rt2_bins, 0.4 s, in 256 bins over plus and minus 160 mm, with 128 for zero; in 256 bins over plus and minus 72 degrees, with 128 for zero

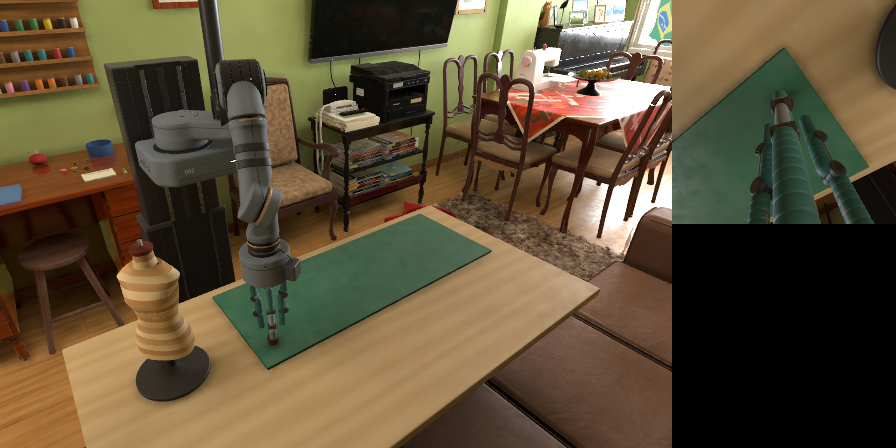R 548 -17 863, 0 0 -100, 9 -100 0, 38. Base. Camera 1221 -324 1526, -71 51 -49, 58 81 -1

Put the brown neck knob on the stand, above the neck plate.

0 127 128 109 128 128 128 179 128 128 128
